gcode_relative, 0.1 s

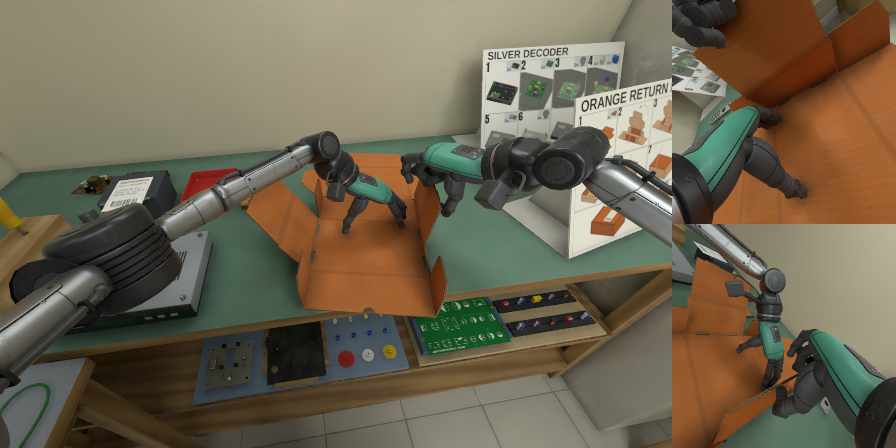R 570 -82 141, 26 25 -93, 66 67 36, 32, tips 12 15 107, 16 78 108, 6 45 75, -10 40 66, -21 39 60. L 619 -9 14, 1 -3 -100, -24 97 -3, 96, tips 15 15 121, 21 -109 123, 4 -110 124, -13 -110 120, -28 -107 100. Base. Head 7 34. Camera 152 11 454, 72 10 -68, 12 -99 -2

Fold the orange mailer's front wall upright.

T1 G91 G1 X-0.1 Y-1.5 Z3.9 A0.0 B0.0 C0.0 S29.2
T2 M100 (middle) 0.5 -0.6 -1.0
